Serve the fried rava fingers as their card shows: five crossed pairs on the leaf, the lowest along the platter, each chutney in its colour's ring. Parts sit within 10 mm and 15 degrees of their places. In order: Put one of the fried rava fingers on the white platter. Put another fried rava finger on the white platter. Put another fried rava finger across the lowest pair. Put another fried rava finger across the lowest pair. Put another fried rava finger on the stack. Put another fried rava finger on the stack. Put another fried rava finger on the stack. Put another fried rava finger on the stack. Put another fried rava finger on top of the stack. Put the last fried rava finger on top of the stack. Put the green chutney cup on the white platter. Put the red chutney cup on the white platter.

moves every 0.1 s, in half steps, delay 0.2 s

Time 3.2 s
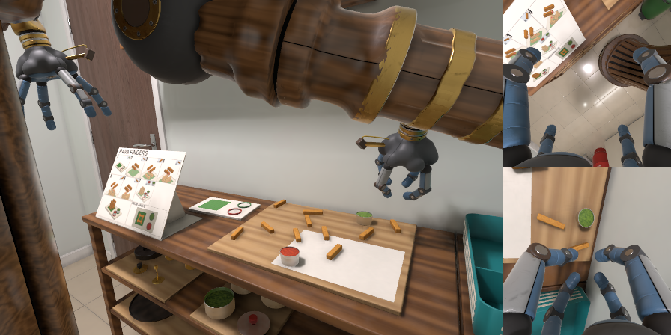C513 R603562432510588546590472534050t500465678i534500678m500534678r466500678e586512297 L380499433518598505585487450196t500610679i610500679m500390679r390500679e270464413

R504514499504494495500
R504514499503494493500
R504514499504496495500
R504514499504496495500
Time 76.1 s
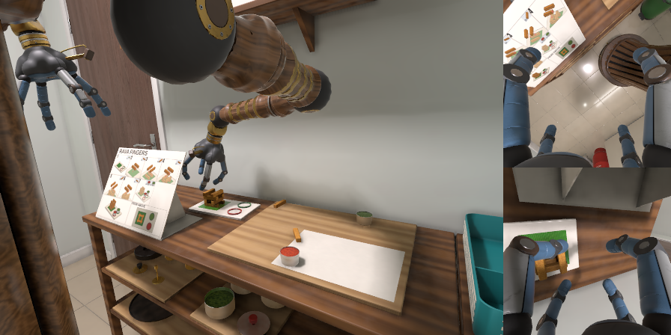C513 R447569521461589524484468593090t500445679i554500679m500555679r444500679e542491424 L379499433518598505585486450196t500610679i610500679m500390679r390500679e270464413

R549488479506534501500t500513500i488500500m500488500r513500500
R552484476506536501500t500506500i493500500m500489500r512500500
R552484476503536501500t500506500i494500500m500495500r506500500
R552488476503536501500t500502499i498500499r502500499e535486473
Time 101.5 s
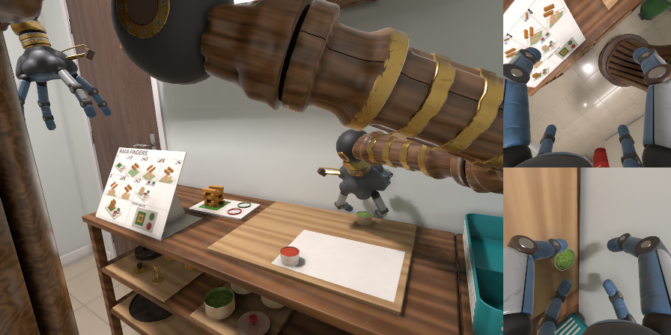C513 R590578456537571561586450506099t500441679i560500679m500559679r441500679e588518313 L380499433518598505585487450196t500610679i610500679m500390679r390500679e270464413

R498524497t500512500i488500500m500487500r512500500
R499514496t500506500i495500500m500494500r506500500
R501504497t500503500i495500500m500496500r504500500
Rt500503499i496500499m500496499r504499499
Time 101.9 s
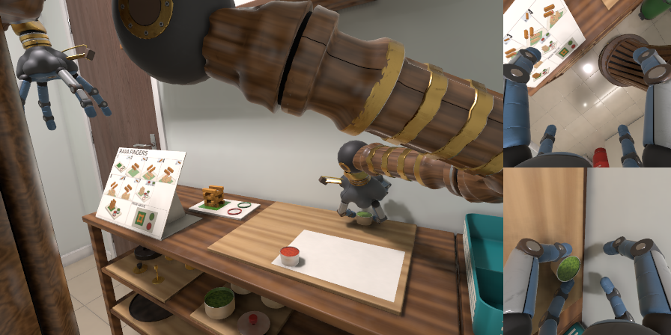C513 R591585457536571560587450507073t500454679i548500679m500547679r453500679e586521313 L380499433518598505585487450196t500610679i610500679m500390679r390500679e270464413

Rt500508497i490500497m500489496r511499496
Rt500511496i487500495m500486495r515499495
R497496499t500507497i493500497m500492497r510498496
R491480504t500506499r508495498
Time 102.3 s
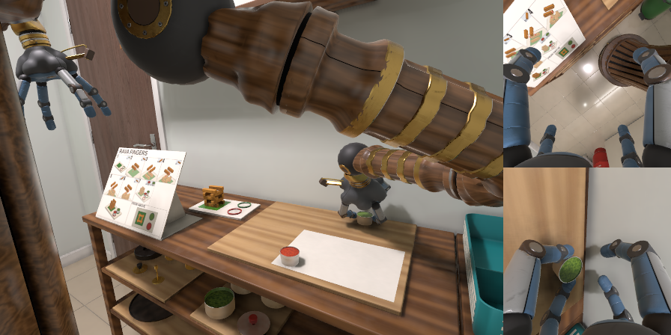C513 R591585457536571560587450507063t500457678i541500677m500540677r456502678e586522313 L380499433518598505585487450196t500610679i610500679m500390679r390500679e270464413

R481464508500498500500t500503499i503500501m500503501r504493499e509484513
R465458517500494500500t500502500i505500502m500505502r502493500e511480524
R446462527500492500500i506500503m500506503r501494500e511484536
R424470538500488500500t500502500i505500502m500505502e507494553
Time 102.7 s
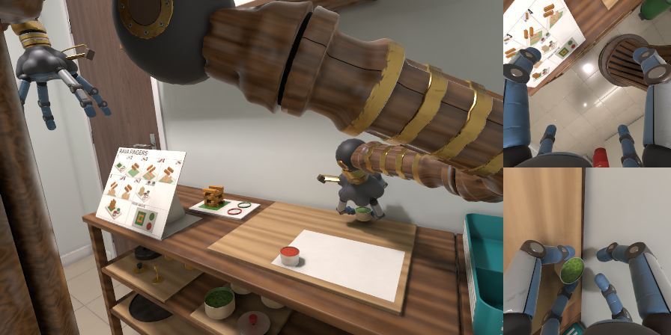C513 R588580459536571561586450508058t500457678i537500675m500535675r457503678e588519316 L380499433518598505585487450196t500610679i610500679m500390679r390500679e270464413

R411474547502486499500t500502499i504500501m500504501r502497499e504500563
R406476550502486499500t500501500i503500501m500503501r502498500e501502572
R405478549500486500500m500503501e498502574
R404482547500486500500e494504577
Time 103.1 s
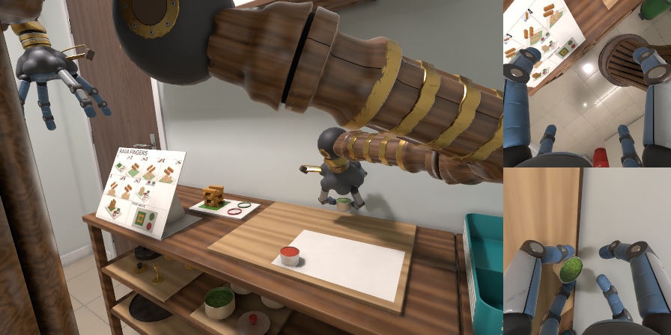C513 R571574468530571564585450515065t500456679i543500678m500541678r455501679e589518329 L380499433518598505585487450196t500610679i610500679m500390679r390500679e270464413

R405484549500486500500t500502499e491504579
R405488549500486500500i501500500r502498499e488504581
R405492549501484502500e482504580
R405494549501484502500e478508578
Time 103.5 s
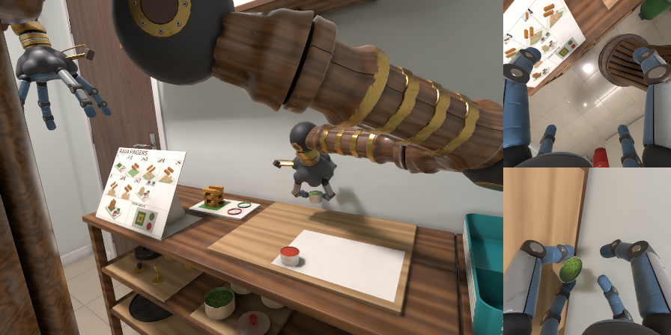C513 R550571479523571566583450525067t500456679i544500678m500543679r454501679e587519346 L380499433518598505585487450196t500610679i610500679m500390679r390500679e270464413

R405496549500486500500r503499499e473510581
R405502549502486499500t500503499i498500499m500498499r506499498e471508581
R406506547502486499500t500504499i497500499m500497499r507499498e466506582
R406510547501486502500i496500499m500496499e463508577
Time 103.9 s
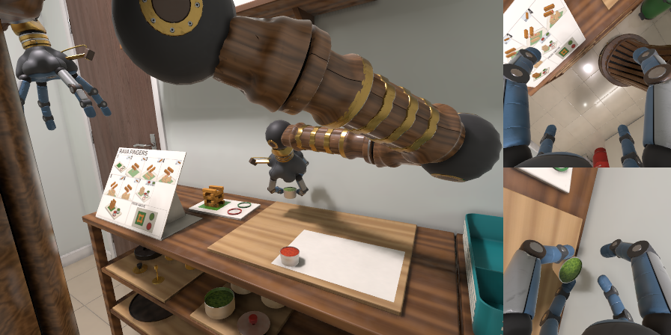C513 R528570491515571568580450534067t500456679i545500678m500543679r454501679e582520363 L380499433518598505585487450196t500610679i610500679m500390679r390500679e270464413

R406512547501484502500t500505499m500497499r506497499e459510574
R406514547501484502500t500504499e455508575
R410518545501486502500t500503499i501500500m500501500r503496499e454510568
R424520538502488499500t500502499e456510557
